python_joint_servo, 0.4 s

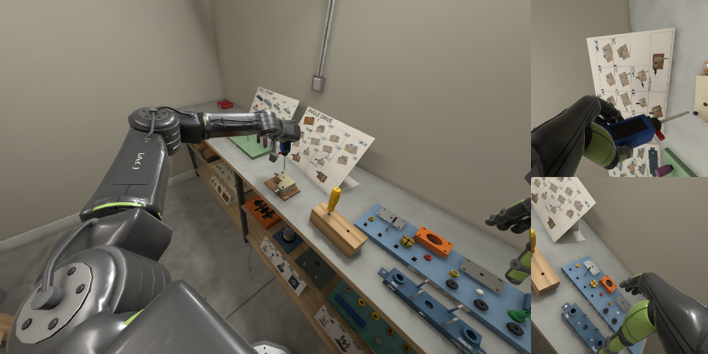R joints 91 52 -64 121 -110 98 -117, 457 -191 314, 0 0 -100, 100 0 0, 96, tips 15 -12 123, 21 106 124, 4 106 125, -13 107 122, -28 104 102. L joints 105 52 -114 80 54 -30 -10, 695 372 238, 57 54 -62, -68 73 1, 36, tips 16 -20 124, 21 -71 125, 4 -71 125, -12 -70 122, -27 -69 109. Torso joints 460. Base. Head 36 40. Camera 94 51 598, 62 45 -64, 58 -81 0
right.servo_j([1.595, 0.902, -1.109, 2.110, -1.915, 1.717, -2.047])
right.gripper.move(0.096)
right.move_thumb(0.015, -0.012, 0.123)
right.move_index(0.021, 0.106, 0.124)
right.move_middle(0.004, 0.106, 0.125)
right.move_ring(-0.013, 0.107, 0.122)
right.move_little(-0.028, 0.104, 0.102)
left.servo_j([1.825, 0.900, -1.988, 1.398, 0.951, -0.528, -0.171])
left.gripper.move(0.036)
left.move_thumb(0.016, -0.020, 0.124)
left.move_index(0.021, -0.071, 0.125)
left.move_middle(0.004, -0.071, 0.125)
left.move_ring(-0.012, -0.070, 0.122)
left.move_little(-0.027, -0.069, 0.109)
torso.move(0.460)
base.move(0.000, 0.000, 0.000)
head.move(0.620, 0.697)

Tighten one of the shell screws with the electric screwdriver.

right.servo_j([1.595, 0.902, -1.109, 2.111, -1.915, 1.717, -2.046])
left.servo_j([1.826, 0.870, -2.003, 1.376, 0.969, -0.553, -0.202])
left.gripper.move(0.021)
left.move_thumb(0.015, -0.060, 0.108)
left.move_index(0.020, -0.049, 0.118)
left.move_middle(0.004, -0.060, 0.122)
left.move_ring(-0.012, -0.064, 0.120)
left.move_little(-0.027, -0.066, 0.109)
head.move(0.622, 0.697)
